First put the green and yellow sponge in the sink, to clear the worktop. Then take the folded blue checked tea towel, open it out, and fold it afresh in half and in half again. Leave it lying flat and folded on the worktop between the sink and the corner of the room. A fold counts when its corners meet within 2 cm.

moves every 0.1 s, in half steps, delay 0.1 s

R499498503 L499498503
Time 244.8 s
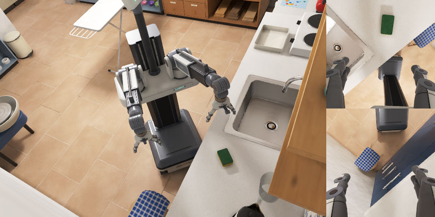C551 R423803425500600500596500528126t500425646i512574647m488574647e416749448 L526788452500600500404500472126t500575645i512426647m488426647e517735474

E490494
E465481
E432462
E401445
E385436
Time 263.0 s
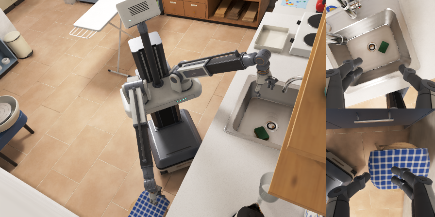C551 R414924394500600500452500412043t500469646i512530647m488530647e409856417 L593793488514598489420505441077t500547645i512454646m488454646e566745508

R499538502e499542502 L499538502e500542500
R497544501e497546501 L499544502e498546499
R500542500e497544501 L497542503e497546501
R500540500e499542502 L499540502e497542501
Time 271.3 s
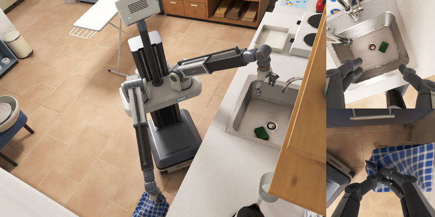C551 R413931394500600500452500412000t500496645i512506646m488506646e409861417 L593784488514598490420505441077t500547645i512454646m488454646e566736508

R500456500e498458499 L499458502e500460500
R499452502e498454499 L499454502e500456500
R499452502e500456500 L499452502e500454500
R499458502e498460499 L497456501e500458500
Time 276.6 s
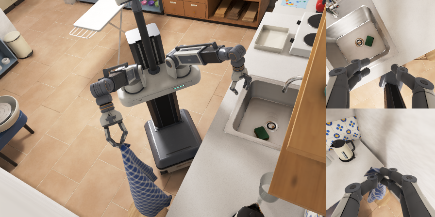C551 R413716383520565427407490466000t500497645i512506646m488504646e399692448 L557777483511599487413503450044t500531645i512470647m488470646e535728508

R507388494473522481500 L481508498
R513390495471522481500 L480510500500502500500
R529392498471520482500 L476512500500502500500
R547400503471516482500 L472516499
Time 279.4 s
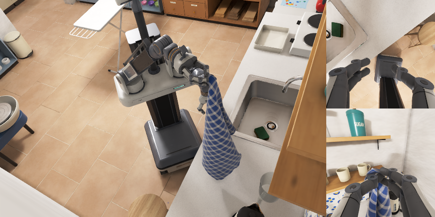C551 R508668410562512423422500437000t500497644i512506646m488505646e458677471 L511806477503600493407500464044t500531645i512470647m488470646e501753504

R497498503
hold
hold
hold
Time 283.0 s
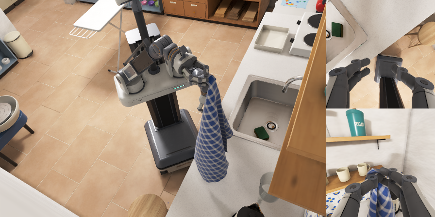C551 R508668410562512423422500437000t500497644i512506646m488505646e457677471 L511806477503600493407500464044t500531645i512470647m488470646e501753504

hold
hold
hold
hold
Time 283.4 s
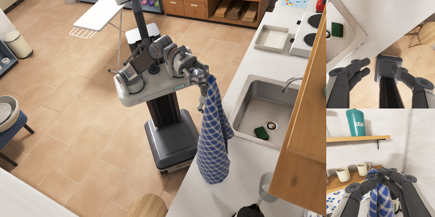C551 R508668410562512423422500437000t500497644i512506646m488505646e457677471 L511806477503600493407500464044t500531645i512470647m488470646e501753504

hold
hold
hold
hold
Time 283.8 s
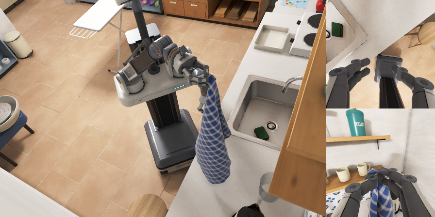C551 R508668410562512423422500437000t500497644i512506646m488505646e457677471 L511806477503600493407500464044t500531645i512470647m488470646e501753504

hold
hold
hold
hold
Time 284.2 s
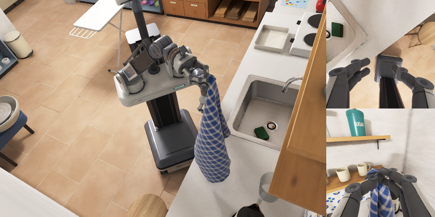C551 R508668410562512423422500437000t500497644i512506646m488505646e457677471 L511806477503600493407500464044t500531645i512470647m488470646e501753504

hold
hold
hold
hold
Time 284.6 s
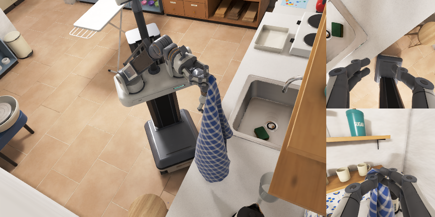C551 R508668410562512423422500437000t500497644i512506646m488505646e457677471 L511806477503600493407500464044t500531645i512470647m488470646e501753504

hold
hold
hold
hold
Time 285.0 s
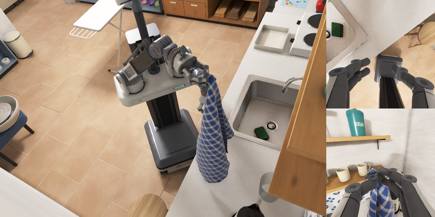C551 R508668410562512423422500437000t500497644i512506646m488505646e457677471 L511806477503600493407500464044t500531645i512470647m488470646e501753504

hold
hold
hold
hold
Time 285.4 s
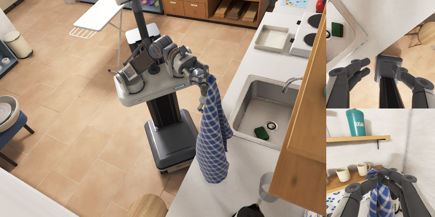C551 R508668410562512423422500437000t500497644i512506646m488505646e457677471 L511806477503600493407500464044t500531645i512470647m488470646e501753504

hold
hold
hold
L498498499500504500500
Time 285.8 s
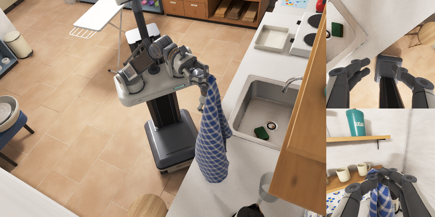C551 R508668410562512423422500437000t500497644i512506646m488505646e457677471 L511806477503600493407500464044t500531645i512470647m488470646e501753504

R501502503 L495502491500516500500
R506508505 L492504479500534500500
R513516506 L487508466501556498500
R517522506 L483512455502572496500
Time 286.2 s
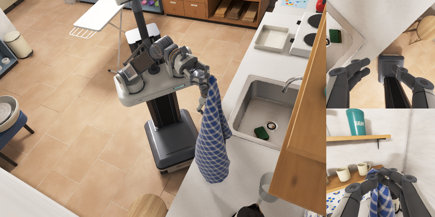C551 R509670410562512423422500437000t500497644i512506646m488505646e459679471 L510808473502600493401501486044t500531645i512470647m488470646e501754500

R519524506 L482514452502580496500
R519524506 L482514452501582498500
R519524506 L482512452501582498500
R519524506 L481512450501582498500
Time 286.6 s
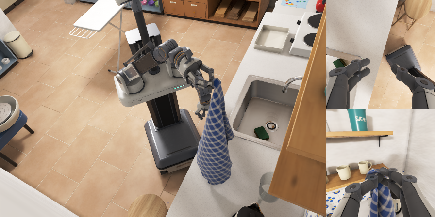C551 R513675411562512423422500437000t500497644i512506646m488505646e461683472 L507811464500600494407502536044t500531645i512470647m488470646e499755493

R521524507 L481512450501582498500
R521524507 L482514452502582496500
R525530507 L482514452502582496500
R532536508 L481512450501584498500
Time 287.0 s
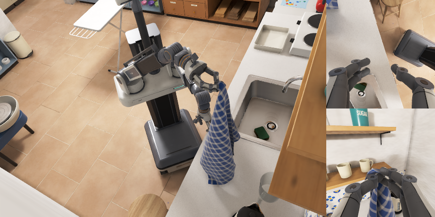C551 R517681412562512423422500437000t500497644i512506646m488505646e465688473 L503814454499600496442503581044t500531645i512470647m488470646e498757482

R537540510 L483512451501584498500
R542542510 L482514452501582498500
R543544511 L480514452501582498500
R546544510 L480512452501582498500
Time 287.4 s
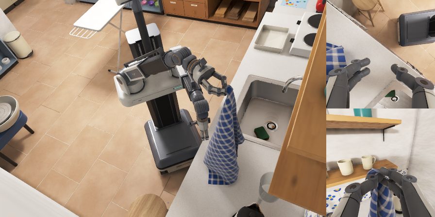C551 R526690413562512423422500437000t500497644i512506646m488505646e471695474 L500817443498600498497502600044t500531645i512470647m488470646e496760471

R544544509 L480512452502582496500
R544542509 L482512452500580496500
R540540509 L483512455499576497500
R537536510 L485510460501568498500
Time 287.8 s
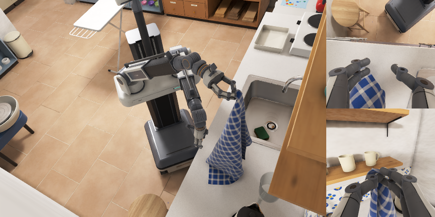C551 R535699415562513423422500437000t500497644i512506646m488505646e479703475 L496821433499600499552501586044t500531645i512470647m488470646e492762460

R527526508 L487508470501554498500
R519518506 L490504478501538498500
R509508504 L493500490500520500500
hold
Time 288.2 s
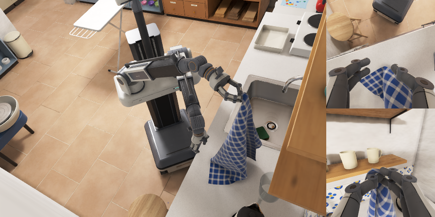C551 R541705416562512423422500437000t500497644i512506646m488505646e485709476 L494823427500600500578500562044t500531645i512470647m488470646e490764452

hold
hold
hold
hold
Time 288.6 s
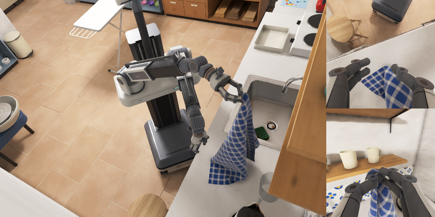C551 R541705416562513423422500437000t500497644i512506646m488505646e485709476 L494823427500600500579500562044t500531645i512470647m488470646e490764452

hold
hold
hold
hold
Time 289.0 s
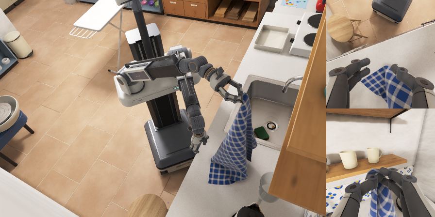C551 R541705416562513423422500437000t500497644i512506646m488505646e485709476 L494823427500600500578500562044t500531645i512470647m488470646e490764452

hold
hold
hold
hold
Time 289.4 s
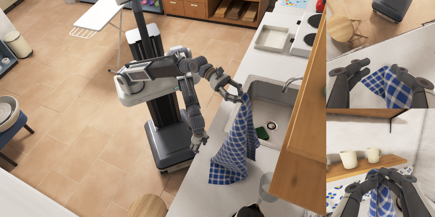C551 R541705416562513423422500437000t500497644i512506646m488505646e485709476 L494823427500600500578500562044t500531645i512470647m488470646e490764452

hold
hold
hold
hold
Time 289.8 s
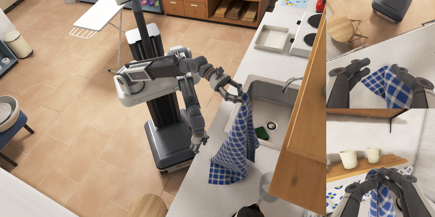C551 R541705416562513423422500437000t500497644i512506646m488505646e485709476 L494823427500600500578500562044t500531645i512470647m488470646e490764452

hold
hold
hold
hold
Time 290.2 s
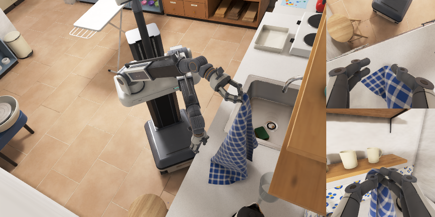C551 R541705416562513423422500437000t500497644i512506646m488505646e485709476 L494823427500600500578500562044t500531645i512470647m488470646e490764452

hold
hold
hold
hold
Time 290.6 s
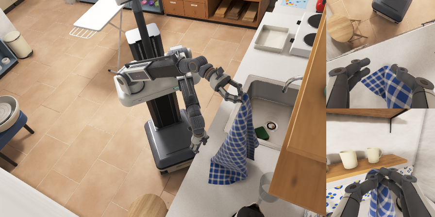C551 R541705416562513423422500437000t500497644i512506646m488505646e485709476 L494823427500600500578500562044t500531645i512470647m488470646e490764452

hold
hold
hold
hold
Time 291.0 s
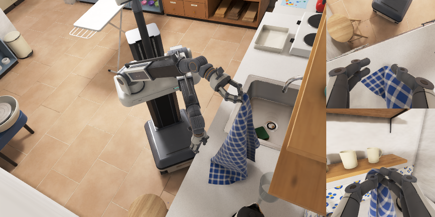C551 R541705416562513423422500437000t500497644i512506646m488505646e485709476 L494823427500600500578500562044t500531645i512470647m488470646e490764452

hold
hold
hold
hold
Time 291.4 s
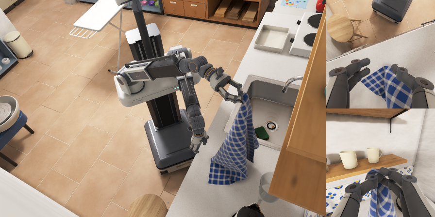C551 R541705416562513423422500437000t500497644i512506646m488505646e485709476 L494823427500600500578500562044t500531645i512470647m488470646e490764452

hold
R502496514
R507496527
R515496546
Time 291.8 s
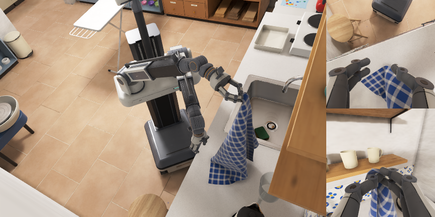C551 R541705417562513423422500437000t500497644i512506646m488505646e485709477 L494823427500600500578500562044t500531645i512470647m488470646e490764452

R519496556
R521496562
R521496562
R519496561
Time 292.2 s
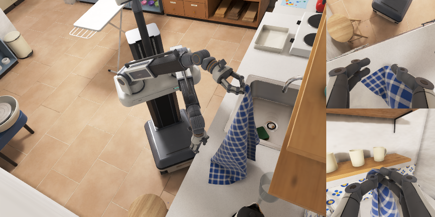C551 R546705429562513423422500437000t500497644i512506646m488505646e489710488 L494823427500600500578500562044t500531645i512470647m488470646e490764452

R519496561
R519496556
R517496549
R513498539501500498500
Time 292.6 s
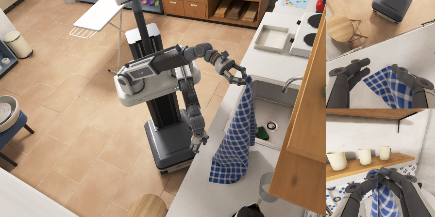C551 R550705439562512423422500437000t500497644i512506646m488505646e492710496 L494823427500600500578500562044t500531645i512470647m488470646e490764452

R508498530
R503498517
hold
hold
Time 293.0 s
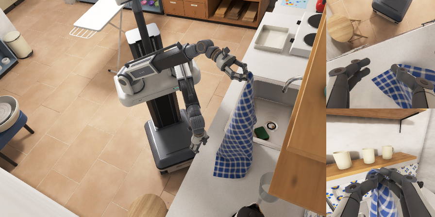C551 R551705444562512423422501437000t500497644i512506646m488505646e494710501 L494823427500600500578500562044t500531645i512470647m488470646e490764452

hold
hold
L509506491498492499500
L521516479497482497500
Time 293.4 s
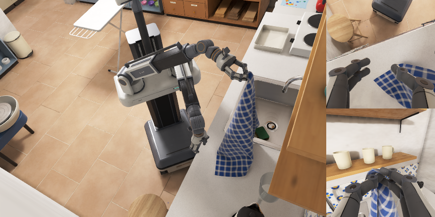C551 R551705444562513423422501437000t500497644i512506646m488505646e494710500 L494823426500600500577500563044t500531645i512470647m488470646e490764451

L533526465497470497500
L542534455497460497500
L547536449495456498500
L547538449493456497500
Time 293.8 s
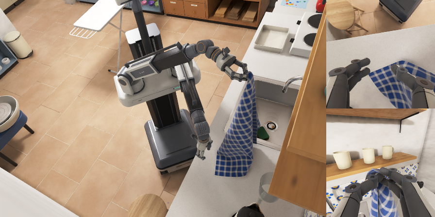C551 R552705444562513423422501437000t500497644i512506646m488505646e494710500 L503830417502600498559500581044t500531645i512470647m488470646e496770444

L546540451494456495500
L547542453495458496500
L544544465497472497500
L538542478
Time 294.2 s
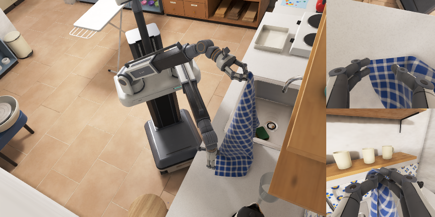C551 R552705444562513423422501437000t500497644i512506646m488505646e494710500 L512840408506600496534501594044t500531645i512470647m488470646e503778435

R498496504498500499500 L531536490
L522526495
L510514498
hold
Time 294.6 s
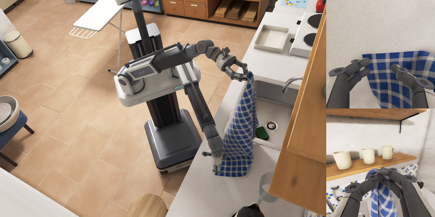C551 R552705444562512423422500437000t500497644i512506646m488505646e494710501 L517846406506600496534501594044t500531645i512470647m488470646e507782433

R497496503
hold
hold
hold
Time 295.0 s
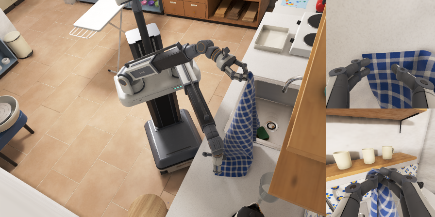C551 R552705444562512423422500437000t500497644i512506646m488505646e494710501 L517846406506600496534502594044t500531645i512470647m488470646e507783433

hold
L497494501
hold
hold
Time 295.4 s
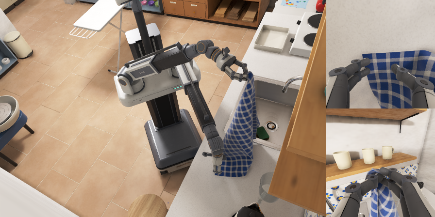C551 R552705444562512423422500437000t500497644i512506646m488505646e494710501 L517846406506600496534502594044t500531645i512470647m488470646e507783433

hold
hold
hold
hold
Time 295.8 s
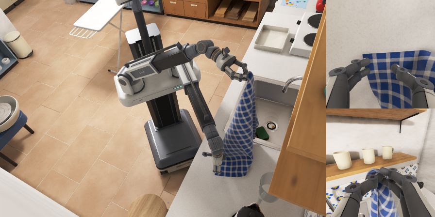C551 R552705444562512423422500437000t500497644i512506646m488505646e494710501 L517846406506600496534502594044t500531645i512470647m488470646e507783433

hold
hold
hold
hold
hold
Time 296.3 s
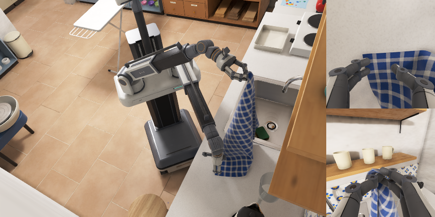C551 R552705444562512423422500437000t500497644i512506646m488505646e494710501 L517846406506600496534502594044t500531645i512470647m488470646e507783433

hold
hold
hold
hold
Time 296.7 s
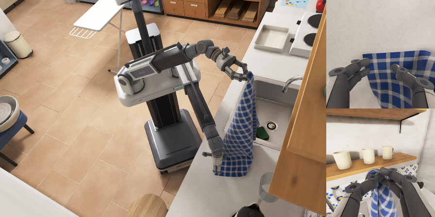C551 R552705444562512423422500437000t500497644i512506646m488505646e494710501 L517846406506600496534502594044t500531645i512470647m488470646e507783433

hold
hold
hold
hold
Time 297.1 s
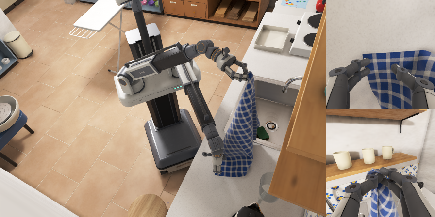C551 R552705444562512423422500437000t500497644i512506646m488505646e494710501 L517846406506600496534502594044t500531645i512470647m488470646e507783433

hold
L499498502
L499502502
L500506500
L500508500
L501508503
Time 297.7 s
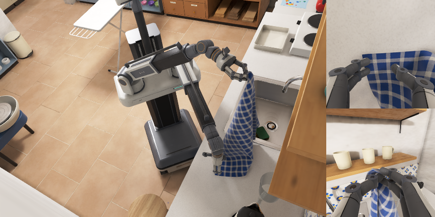C551 R552705444562512423422500437000t500497644i512506646m488505646e494710501 L518847405506600496534502594044t500531645i512470647m488470646e507784432

L501508503
L499506502
L500506500
L500508500
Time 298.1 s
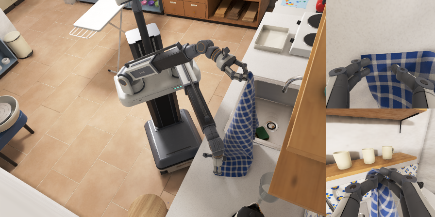C551 R552705444562512423422500437000t500497644i512506646m488505646e494710501 L518849405506600496534502594044t500531645i512470647m488470646e508785433

L501508503
L499506502
L499496502
hold
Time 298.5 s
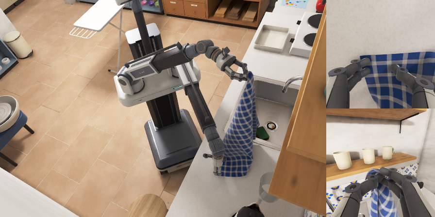C551 R551705444562512423422500437000t500497644i512506646m488505646e494710501 L518850405506600496534502594044t500531645i512470646m488470646e508787433

hold
hold
hold
hold
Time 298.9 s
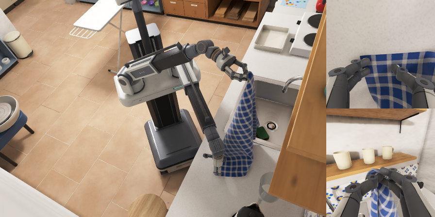C551 R552705444562512423422500437000t500497644i512506646m488505646e494710501 L518850405506600496534502594044t500531645i512470646m488470646e508787432

Lt500498500i500502500m500502500
Lt500495500i500505500m500505500
hold
Lt500495500i500505500m500505500
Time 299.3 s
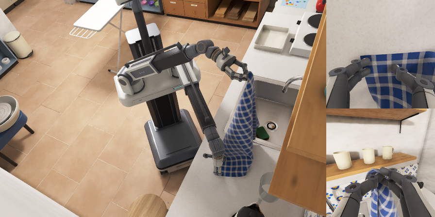C551 R552705444562512423422500437000t500497644i512506646m488505646e494710501 L518850405506600496534502594039t500528645i512472646m488472646e508786432

Lt500496500i500505500m500505500
Lt500496500i500505500m500505500
Lt500496500i500505500m500505500
Lt500496500i500505500m500505500
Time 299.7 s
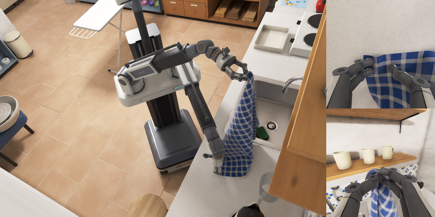C551 R552705444562512423422500437000t500497644i512506646m488505646e494710501 L518850405506600496534502594030t500524645i512477646m488477646e508786432

Lt500496500i500505500m500505500
Lt500496500i500504500m500505500
Lt500496500i500504500m500505500
Lt500496500i500504500m500505500
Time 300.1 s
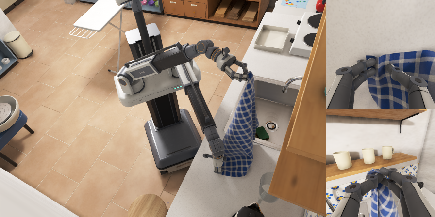C551 R552705444562512423422500437000t500497644i512506646m488505646e494710501 L518850405506600496534502594019t500519645i512482646m488483646e508786432

Lt500496500i500504500m500505500
Lt500496500i500504500m500505500
Lt500496500i500504500m500505500
Lt500495500i500504500m500505500
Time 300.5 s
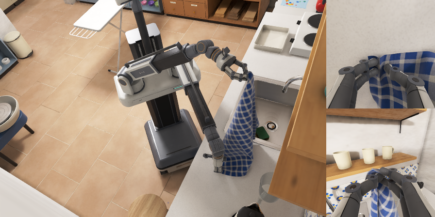C551 R552705444562512423422500437000t500497644i512506646m488505646e494710501 L518850405506600496534502594011t500515645i512486646m488488647e508786432

Lt500496500i500504500m500505500
Lt500495500i500504500m500505500
Lt500495500i500504500m500505500
Lt500495500i500504500m500505500
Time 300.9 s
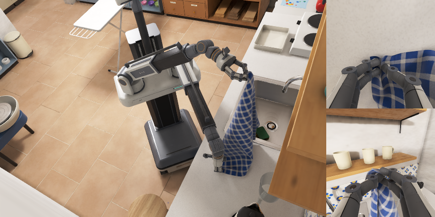C551 R552705444562512423422500437000t500497644i512506646m488505646e494710501 L518850405506600496534502594001t500510646i512491646m488493647e508786432

Lt500494499i500505500m500506499
Lt500499499i500506500
Lm500503499
Li500507499
